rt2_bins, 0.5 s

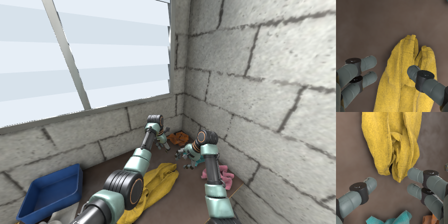R 575 -78 159, 15 42 -89, 68 61 41, 40, tips 0 -29 145, 12 28 146, -12 28 147. L 674 30 159, 11 -16 -98, -71 -70 4, 39, tips 0 29 146, 12 -28 146, -12 -27 147. Base. Head 0 28. Camera 145 2 712, 88 0 -47, 0 -100 0

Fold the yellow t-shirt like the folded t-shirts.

0 128 128 128 128 128 128 174 128 128 128 128 128 128 128 128 128 128 128 128 128 128 128 174 128 128 128 128 128 128 128 128 128 127 185 88 128 128
